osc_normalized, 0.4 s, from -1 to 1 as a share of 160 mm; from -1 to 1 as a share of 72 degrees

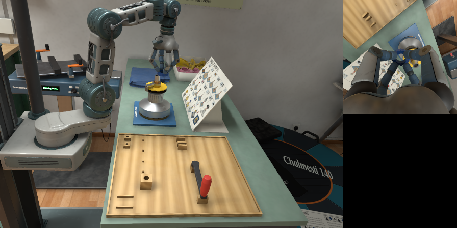R 477 257 1141, 0 0 -100, -21 98 0, 28, tips 0 -22 155, 26 0 155, 0 25 155, -21 0 154. Base. Camera 374 -851 1550, 13 86 -50, 99 -9 10

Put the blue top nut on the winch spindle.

[-0.078, 0.432, -0.082, -0.005, 0.000, 0.210, 0.84, 0.000, 0.000, 0.000, 0.000, 0.000, 0.000, 0.000, 0.000, 0.000, 0.000, 0.000, 0.000, 0.000, 0.000, 0.000]
